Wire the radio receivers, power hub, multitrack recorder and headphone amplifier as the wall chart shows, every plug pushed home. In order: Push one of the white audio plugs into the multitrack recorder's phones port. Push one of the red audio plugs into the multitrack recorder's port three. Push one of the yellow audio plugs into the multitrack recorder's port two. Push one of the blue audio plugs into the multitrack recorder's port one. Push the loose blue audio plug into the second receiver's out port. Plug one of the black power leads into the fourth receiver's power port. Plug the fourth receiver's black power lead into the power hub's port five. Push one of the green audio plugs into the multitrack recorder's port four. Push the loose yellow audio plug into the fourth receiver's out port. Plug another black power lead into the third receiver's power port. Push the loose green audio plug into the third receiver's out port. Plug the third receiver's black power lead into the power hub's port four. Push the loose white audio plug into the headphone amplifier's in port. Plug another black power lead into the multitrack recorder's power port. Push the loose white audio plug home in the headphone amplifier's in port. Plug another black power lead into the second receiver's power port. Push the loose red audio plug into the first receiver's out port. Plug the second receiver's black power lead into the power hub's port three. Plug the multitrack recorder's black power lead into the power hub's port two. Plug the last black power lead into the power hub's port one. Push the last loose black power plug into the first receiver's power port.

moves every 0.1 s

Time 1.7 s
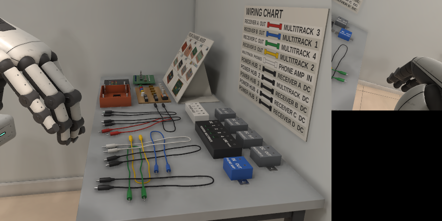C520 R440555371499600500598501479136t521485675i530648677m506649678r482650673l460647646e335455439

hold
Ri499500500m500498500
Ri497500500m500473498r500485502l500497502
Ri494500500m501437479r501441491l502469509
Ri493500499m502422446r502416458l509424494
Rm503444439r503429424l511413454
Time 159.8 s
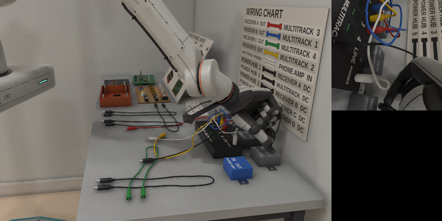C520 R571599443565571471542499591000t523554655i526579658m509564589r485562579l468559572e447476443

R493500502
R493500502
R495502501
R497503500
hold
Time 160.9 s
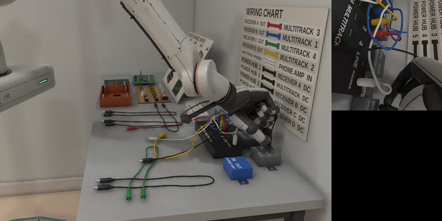C520 R569599444565571471542499591000t522554655i526579658m509564589r485562579l468559572e447475443

R496503498t507530481i507470479
R495506498t507531480i507470478
R495508498m500500499
R495510497r500501499
R495512497
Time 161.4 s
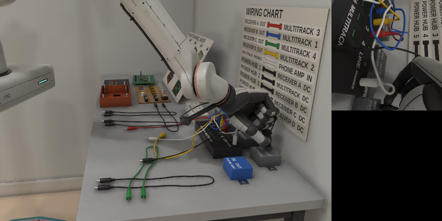C520 R569600443565570472541498591000t522555655i525580659m509564589r486561580l469559573e447476443

R495511498
R495511498
R495509498
R495508498
hold
R496507498
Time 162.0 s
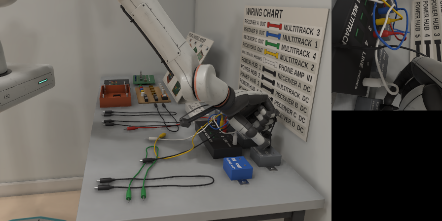C520 R569601443565570472542498591000t521555655i525580659m509564589r486562580l469559573e447477443

R496504499
R497500499
R498498499
R498496499
hold
hold
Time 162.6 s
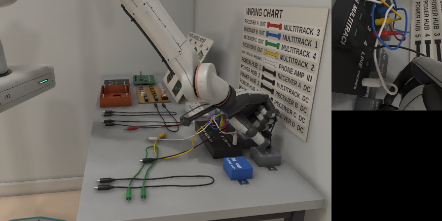C520 R569601443564571471542499591000t522555655i525580659m509564589r486562580l469559573e447476443

R498502499
R497506498
R497507498
hold
R498505499t506522487i505476484m500499504r500499502l501499502
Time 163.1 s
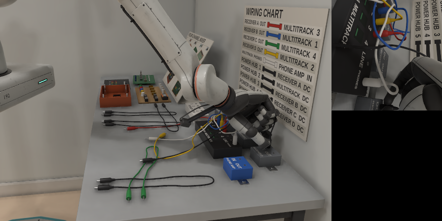C520 R569601443565570472541498591000t522555655i525580659m509564589r486562580l469559573e447477443

R499503500t504506495i502492493m500499508r500498504l502497505
Rt503495499i500504497m500499515r500496512l501497509
R497501500t502493500i499506498l500498506
R493491501t502493501l500499503
R491479502m499500503r500500503l500500502
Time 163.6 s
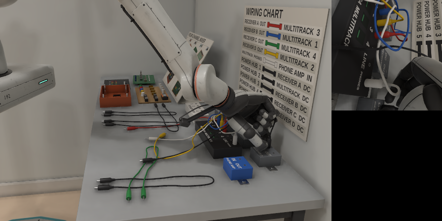C520 R568602443564571471542499591002t524550654i525584656m509562604r486557591l469556581e447475443

R487474503t500499500r500500502l501500502
R484474502i500499500r500500502l501500503
R481474501r500500502
R476475500l500500502
R471479497
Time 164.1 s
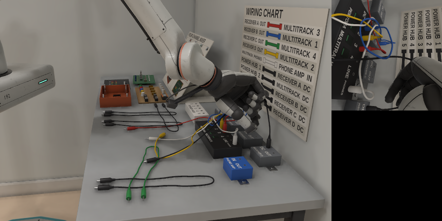C520 R560589445565571471542499591004t524548654i525585657m508562605r486557594l470556584e439461444

R467483495
R466488493
R468491494r500500499l501500500
R481496496
R494499498
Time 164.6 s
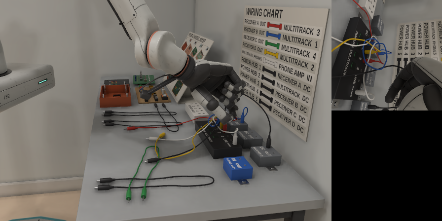C520 R543581442565570471541499591004t524548654i525585657m508562605r486557594l470556585e430450443

hold
R499499500
hold
hold
R499499499
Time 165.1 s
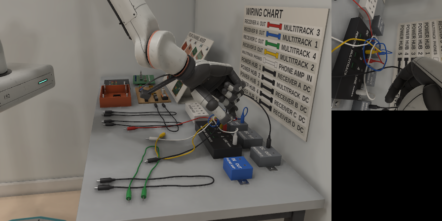C520 R543582442564571471542499591004t524548654i525585657m508562605r486557594l470556584e430450443

R498499499
hold
hold
hold
R490498496
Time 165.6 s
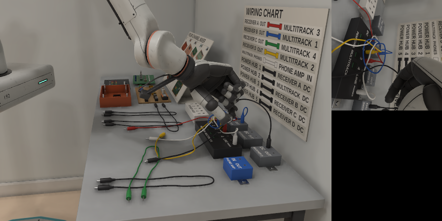C520 R543582442564571471542499591004t524548654i525585657m508562605r486557594l470556584e430450443

R480497491
R473496488
R471496487
R480497491498497499500
R490497497495494498500
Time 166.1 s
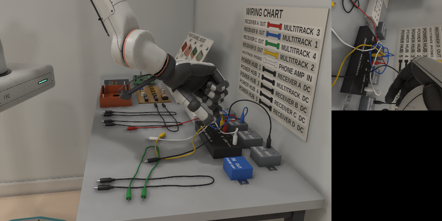C520 R531580437566570472540499592004t524548654i525585657m508562605r486557594l470556584e424445440

R494496501490490495500
R492495501487485492500
R489495500485482490500
R489495499483480489500i501500500
R490496499483480488500
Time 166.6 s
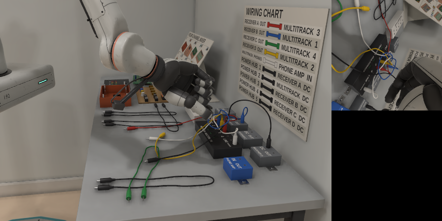C520 R527577437583552478514519597004t524548654i526585657m508562605r486557594l470556584e422443438

R490496498483480488500
R490497498483480488500
R490498498483479487500i499500500
R490500498484479486500
R491500497485480486500
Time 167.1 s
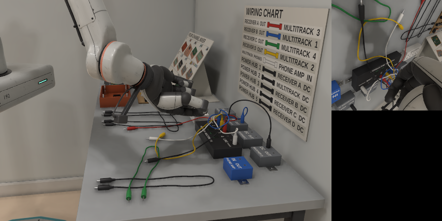C520 R523574438597525502486550586004t524548654i526585657m508562605r486557594l470556584e422445432

R491499497484481486500
R492500497484480486500
R492500497485480485500
R493501497486480485500
R493501497486481484500
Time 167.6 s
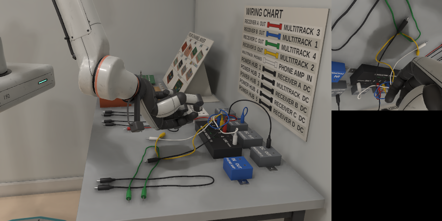C520 R519573438594503535475577559004t524548654i526585657m508562605r486557594l470556584e424450424

R494501498486480484500
R494500497486480484500
R495501497487480484500
R495501498487480483500
R496502498488480483500
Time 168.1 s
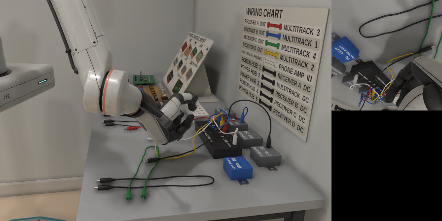C520 R515573439572490569486595528004t524548654i526585657m508562605r486557594l470556584e426457418

R496502498489480483500
R497502498489480482500
R497502499489480482500
R498503500489480482500
R499503500491480482500
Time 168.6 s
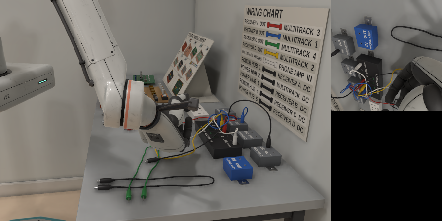C520 R511575439535489593513599507004t524548654i526585657m508562605r486557594l470556584e429465414

R499503500491479482500
R499503500491479482500
R499503501492479482500
R499503502493479482500
R499503502494479482500
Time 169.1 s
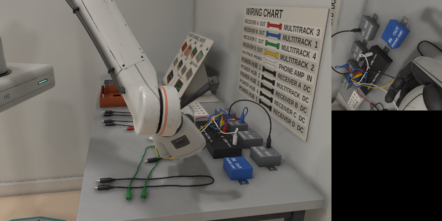C520 R509578440493499600544590504004t524548654i526585657m508562605r486557594l470556584e434475413

R500503503494479481500
R500503503494479481500
R499503503495478482500
R499504503496478482500
R500504504496478482500
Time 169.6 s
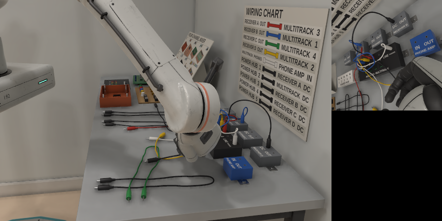C520 R507581440456519588568570520004t524548654i526585657m508562605r486557594l470556584e440483415

R499503504497477482500
R498504504498477483500
R498504505498477483500i501500500
R498504505499477483500
R498504505500476483500
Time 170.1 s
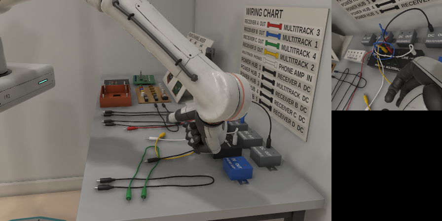C520 R505585441433542561573547549004t524548654i526585657m508562605r486557594l470556584e444491420

R497505505500476484500
R496504505500477486500i499500500
R497503503501486492500
R499501501501496497500
R499499499
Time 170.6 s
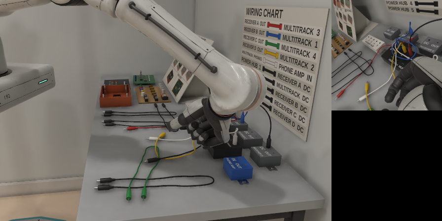C520 R504588442427557539563532571004t524548654i526585657m508562605r486557594l470556584e447495425

hold
R499499500500498499500
R497502502501489494500
R495505504501480488500
R494506505502475486500
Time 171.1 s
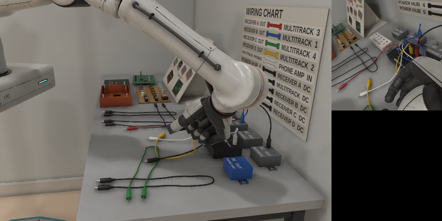C520 R503590442428563528554526580004t524548654i526585657m508562605r486557594l470556584e448495427

R494505505503475486500
R494507504504475486500
R493508504504474487500
R492508503505474488500
R491508502505474488500
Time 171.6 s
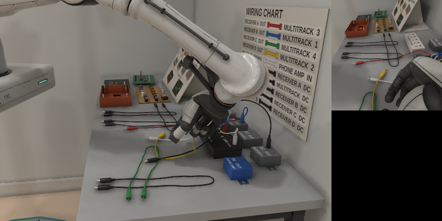C520 R501595442441581501514509599004t524548654i526585657m508562605r486557594l470556584e450495433

R490510501506473489500
R490511501506473490500
R490512500505479493500
R490511499504485495500
R492509498502491498500
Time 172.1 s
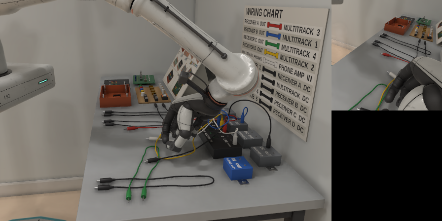C520 R497602441459590488472500596004t524548654i526585657m508562605r486557594l470556584e451492438

R495506499501497499500
hold
R498500499
hold
hold
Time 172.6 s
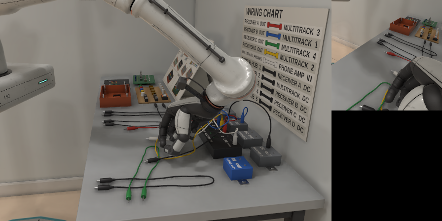C520 R496604441460591488470500595004t524548654i526585657m508562605r486557594l470556584e451492438

R496500499
R493502497
R488504495
R485506493500499500500
R485510494
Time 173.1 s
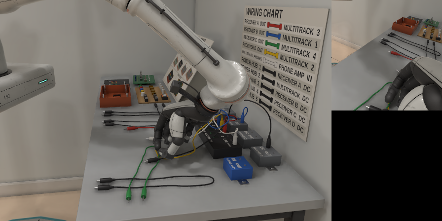C520 R492606440460591488470500595004t524548654i526585657m508562605r486557594l470556584e450489437

R489513496
R493511498
R496507499
R498502499500499500500
hold
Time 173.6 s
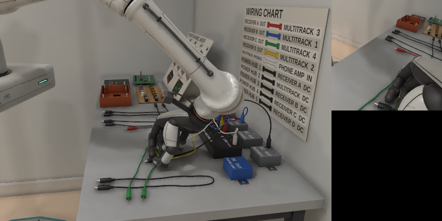C520 R488611438459590487468499595004t524548654i526585657m508562605r486557594l470556584e450491436

R500499500
Rt500502500i500497500
Rt500505500i500495500
Ri500495500
Ri500495500
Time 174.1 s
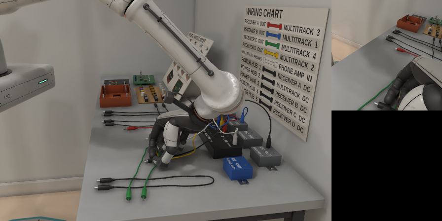C520 R488611438459590487468499595000t524552654i526582657m508562605r486557594l470556584e450491436

Rt500503500i500494499
Rt500503500
Rt500500499i500498499
Rt501503498i501496498m500500497r500500497l500500497
Ri501495498m500500495r500500496l501500496
